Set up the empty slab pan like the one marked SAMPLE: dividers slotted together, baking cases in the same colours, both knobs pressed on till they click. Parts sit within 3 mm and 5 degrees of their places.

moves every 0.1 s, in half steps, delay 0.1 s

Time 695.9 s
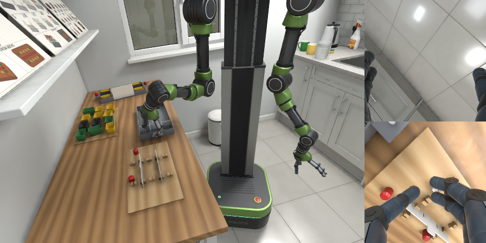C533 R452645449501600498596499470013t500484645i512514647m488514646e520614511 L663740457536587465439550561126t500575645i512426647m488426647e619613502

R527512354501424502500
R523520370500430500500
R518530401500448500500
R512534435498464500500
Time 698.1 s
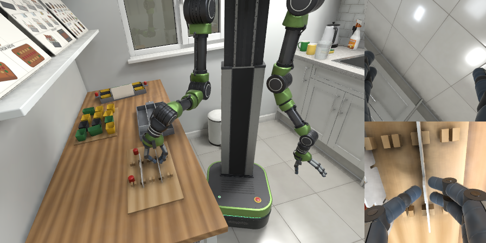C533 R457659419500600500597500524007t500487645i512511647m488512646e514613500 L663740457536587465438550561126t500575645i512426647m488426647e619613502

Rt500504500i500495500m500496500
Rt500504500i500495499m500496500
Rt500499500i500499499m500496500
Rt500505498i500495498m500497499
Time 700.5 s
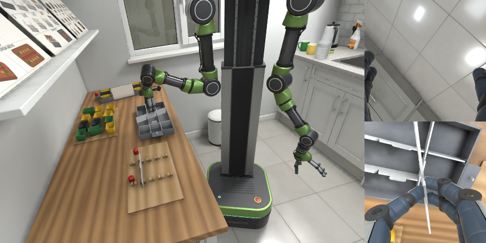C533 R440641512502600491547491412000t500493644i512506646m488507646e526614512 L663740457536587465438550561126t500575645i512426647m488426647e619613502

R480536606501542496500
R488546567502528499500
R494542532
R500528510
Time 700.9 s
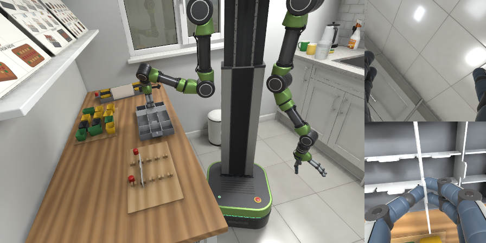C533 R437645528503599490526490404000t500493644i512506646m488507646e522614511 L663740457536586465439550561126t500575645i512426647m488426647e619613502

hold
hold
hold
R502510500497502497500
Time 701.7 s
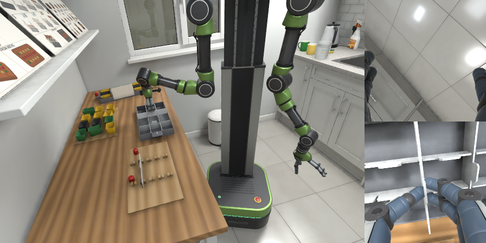C533 R437652529504599489523488403000t500492644i512506646m488506646e522614511 L663740457536586465439550561126t500575645i512426647m488426647e619613502

R504536501
R502534500500502502500
R501530502
R501522502
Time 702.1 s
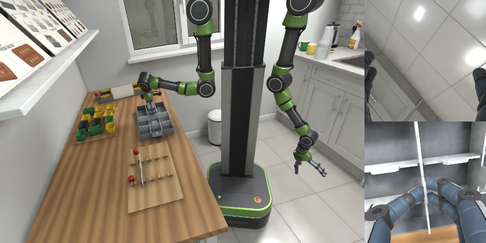C533 R437659529504599489523488403000t500492644i512506646m488506646e524614511 L663740457536587465438550561126t500575645i512426647m488426647e619613502

R501510502500500500500
R502504500
hold
hold
Rt500515492i500485493m500486493
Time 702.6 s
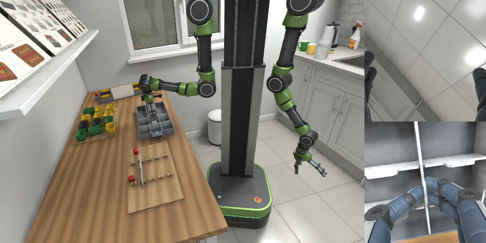C533 R437661529504599489522488403000t500493644i512506646m488506646e524614511 L663740457536587465438550561126t500575645i512426647m488426647e619613502

Rt500505498i500495498m500495498
Rt500499500i500501500m500501500
Rt500498500i500502500m500502500
Rt500497500i500503500m500503500
Rt500496500i500504500m500504500
hold
Ri500504500m500503500
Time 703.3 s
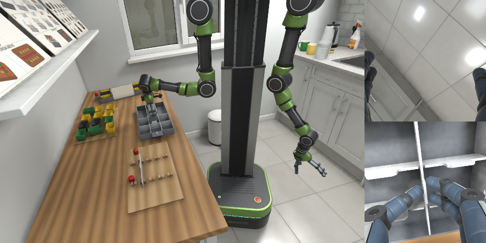C533 R437661529504599489522488403004t500488644i512510647m488510646e524614511 L663740457536586465439550561126t500575645i512426647m488426647e619613502

Rt500498501i500503500
Rm500502501
hold
Ri500501500
Rt500499500
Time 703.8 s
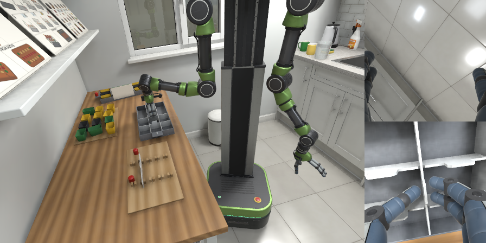C533 R437661529504599489522488403012t500485645i512514647m488514647e524614511 L663740457536586465438550561126t500575645i512426647m488426647e619613502

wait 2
R500482500
R501462496500498500500
R500438473500490502500
R502428443501478502500
R501436402501460504500
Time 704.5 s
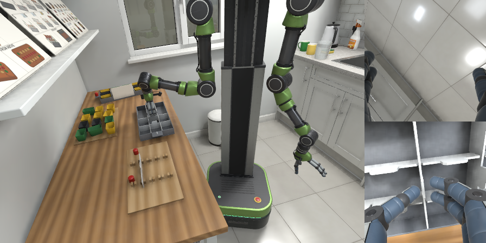C533 R437656528504599489524488404012t500484645i512514647m488514647e524614511 L663740457536586465439550561126t500575645i512426647m488426647e619613502

R501452369501448506500
R502472346501438506500
R503484336500436508500
R503490334501434506500
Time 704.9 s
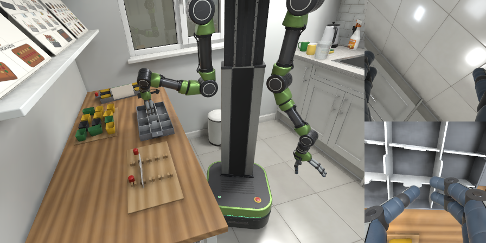C533 R437647509504600491548491413012t500484645i512514647m488514647e525614512 L663740457536586465438550561126t500575645i512426647m488426647e619613502

R503494334501434506500
R503494334501434506500
R503496334501434506500
R501494334501432506500
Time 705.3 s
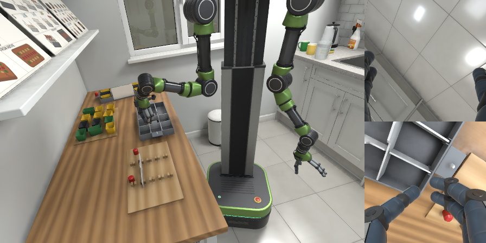C533 R437646482503600494577494436012t500484645i512514647m488514647e522614513 L663740457536587465439550561126t500575645i512426647m488426647e619613502

R501496334501432504500
R501496334501434504500
R501496334501434504500
R502498338501436502500
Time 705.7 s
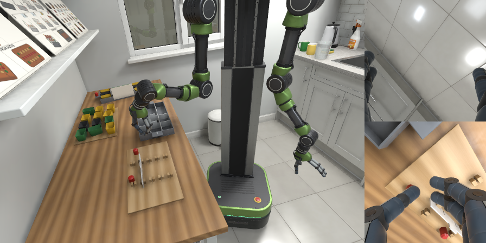C533 R437645455501600497595498469012t500484645i512514647m488514647e514614507 L663740457536587465439550561126t500575645i512426647m488426647e619613502

R501502342501436502500
R502512354501442502500
R501522369500446502500
R501530402500460502500
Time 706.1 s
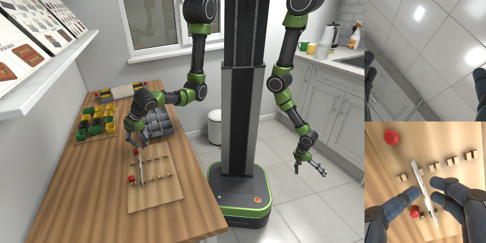C533 R438646426500600500600500509012t500484645i512514647m488514647e505611492 L663740457536587465439550561126t500575645i512426647m488426647e619613502

R501534436500474500500
R501526469498486500500
R501516488498494500500
R500504498
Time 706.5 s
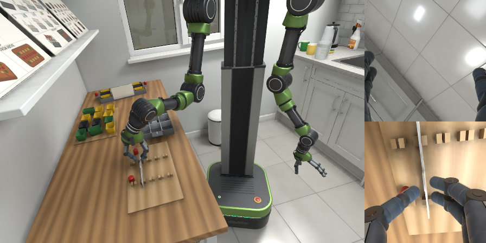C533 R438651415500600501597499523012t500484645i512514647m488514647e504610488 L663740457536587465439550561126t500575645i512426647m488426647e619613502

hold
hold
R500516502
R500532502
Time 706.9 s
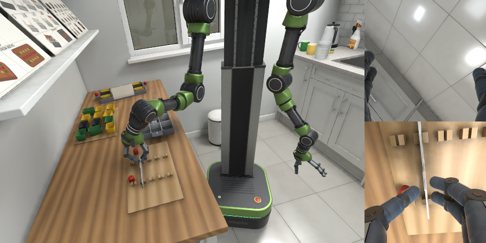C533 R438651414500600500597500524012t500484645i512514647m488514647e504610488 L663740457536587465438550561126t500575645i512426647m488426647e619613502

R499544504
R501542502
R501530502
R501516502
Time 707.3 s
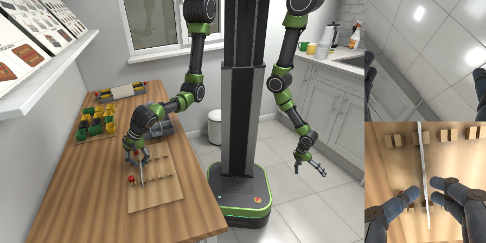C533 R437658414500600500597500524012t500484645i512514647m488514647e504610489 L663740457536587465439550561126t500575645i512426647m488426647e619613502

hold
hold
hold
Rt500504500i500495500m500495500
Rm500494500
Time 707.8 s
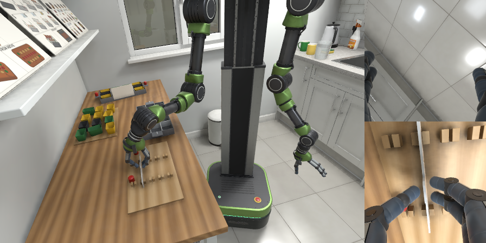C533 R438659415500600500597500524012t500484645i512514647m488514647e504610489 L663740457536587465439550561126t500575645i512426647m488426647e619613502

Rt500504501i500494500m500494500
Rt500504500i500494499m500494499
Rt500505500i500494500m500495500
Rt500502500i500498500m500499500
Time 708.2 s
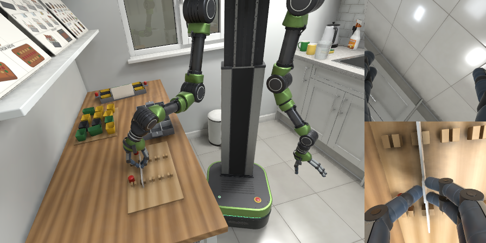C533 R438659415500600500597500524000t500490646i512507647m488507647e504610489 L663740457536587465439550561126t500575645i512426647m488426647e619613502

Rt500509496i500494497m500493497
Rt500518490i500487493m500486493
Rt500524485i500482490m500481489
hold
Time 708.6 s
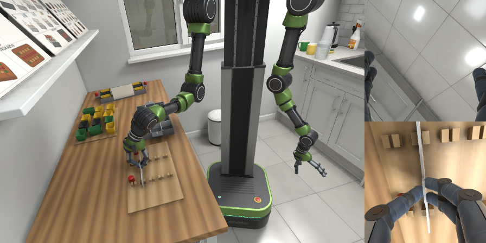C533 R438660415500600500597500524000t500492645i512506646m488506646e504610489 L663740457536587465439550561126t500575645i512426647m488426647e619613502

R501494502t500522487i500481490m500480490
R501480502
R501460504
R500436516500506502500
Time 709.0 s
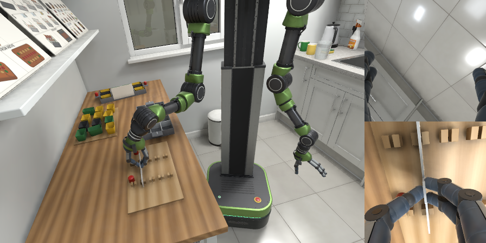C533 R438658415500600500597500524000t500492644i512506646m488506646e504610489 L663740457536587465439550561126t500575645i512426647m488426647e619613502

R499420539500512500500
R497426582498526500500
R495444620498538500500
R494466651496548499500
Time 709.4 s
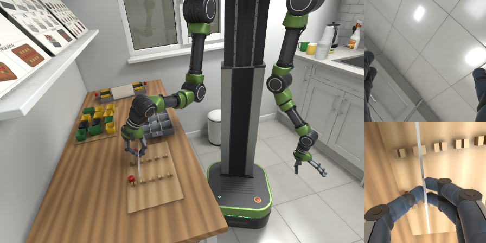C533 R437646425500600499599500513000t500492644i512506646m488506646e506612494 L663740457536587465439550561126t500575645i512426647m488426647e619613502

R494480661499552498500
R495488665499554498500
R495494665499556498500
R495498665499556498500
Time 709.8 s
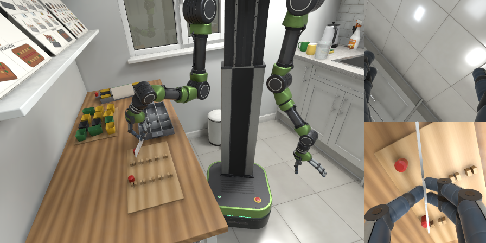C533 R436643448500600497599499487000t500492644i512506646m488506647e511614503 L663740457536586465438550561126t500575645i512426647m488426647e619613502

R494498667499556496500
R494498667499554496500
R494498667499554496500
R494498667499554496500
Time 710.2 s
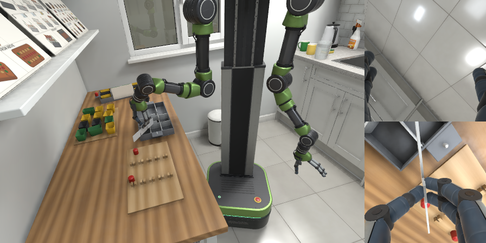C533 R435643475501600495590496457000t500492644i512506646m488506647e519614511 L663740457536587465439550561126t500575645i512426647m488426647e619613502

R492498667501554496500
R492498667501554496500
R493498665501554496500
R493498665499554496500
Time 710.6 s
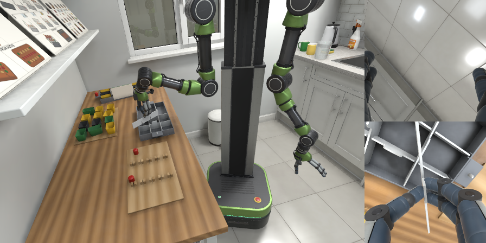C533 R434642502502600493573494432000t500492644i512506646m488506647e524614513 L663740457536587465438550561126t500575645i512426647m488426647e619613502

R493498665499554496500
R493502663501554496500
R495506657501552496500
R495518647501548494500t500521489m500480489
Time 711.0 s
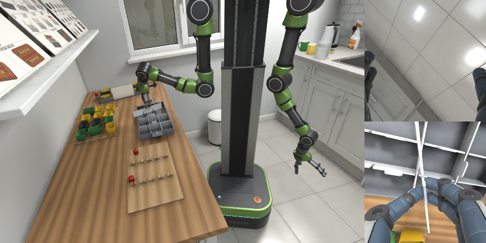C533 R432642529502600491549491413000t500492644i512506646m488506647e521614511 L663740457536587465438550561126t500575645i512426647m488426647e619613502

R495524632501542494500
R496534600501532496500
R497536565500522498500
R498528533
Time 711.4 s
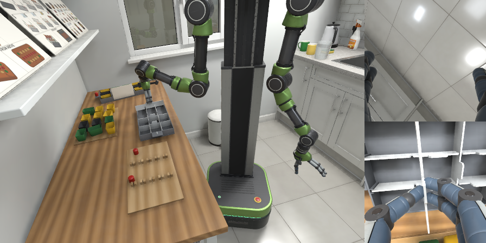C533 R432646549503599490527489404000t500492644i512506646m488506646e514614513 L663740457536586465439550561126t500575645i512426647m488426647e619613502

R501514515
hold
R501500502502500500500
hold
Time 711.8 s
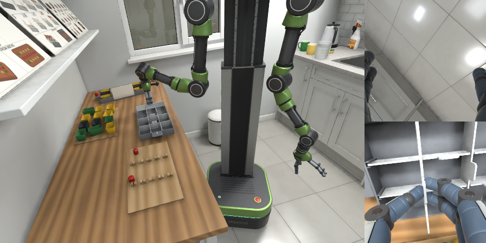C533 R431649552502599490524490404000t500492644i512506646m488506646e513614513 L663740457536586465439550561126t500575645i512426647m488426647e619613502

hold
R502510499
R503520497
R503530497498500500500
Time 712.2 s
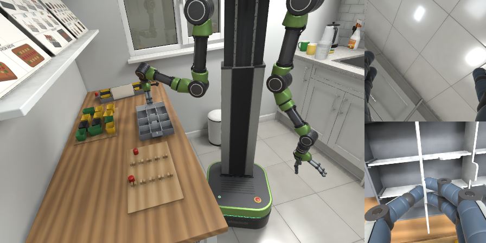C533 R431650552502600491524490403000t500492644i512506646m488506646e513614513 L663740457536586465439550561126t500575645i512426647m488426647e619613502

R502534499
R502536500
R502536500
R502534500
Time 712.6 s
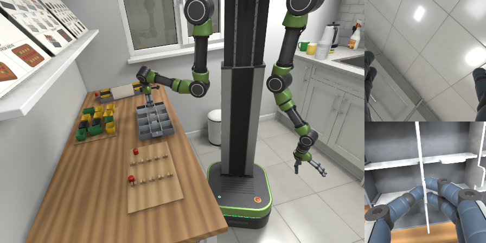C533 R432657551503599490524489404000t500492644i512506646m488506646e515614513 L663740457536586465439550561126t500575645i512426647m488426647e619613502

R502530500
R502522500
hold
hold
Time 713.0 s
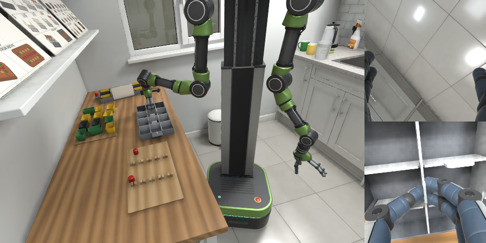C533 R432661551503599490524489404000t500492644i512506646m488506646e515614513 L663740457536586465439550561126t500575645i512426647m488426647e619613502

hold
Rt500511495i500490495m500489495
Rt500499500i500499500m500499500
Rt500499500i500501500m500501500
Rt500498500i500503500m500503500
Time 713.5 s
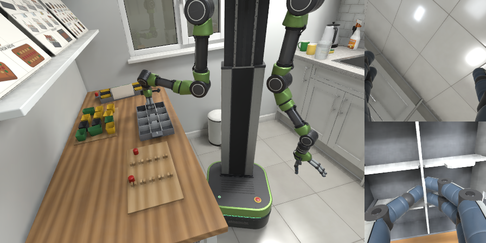C533 R432661551502599490524490404000t500490645i512507646m488507647e515614512 L663740457536587465438550561126t500575645i512426647m488426647e619613502

Rt500497500i500504500m500504500
Rt500495500i500506500m500507500
hold
hold
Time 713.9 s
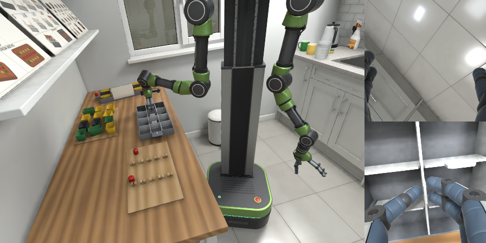C533 R432661551503599490524489404008t500486645i512512646m488512647e516614512 L663740457536586465439550561126t500575645i512426647m488426647e619613502

Ri500502500
hold
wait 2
R500482500t500500501
R500462500
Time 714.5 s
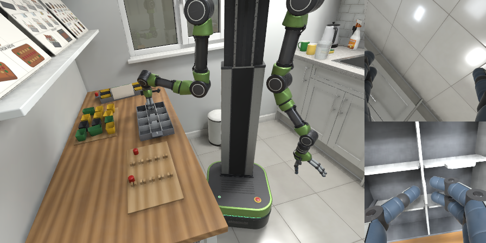C533 R432661551503599490524489404013t500485645i512514646m488515647e516614512 L663740457536586465439550561126t500575645i512426647m488426647e619613502

R500434500
R500416500
R500416500
R502430500
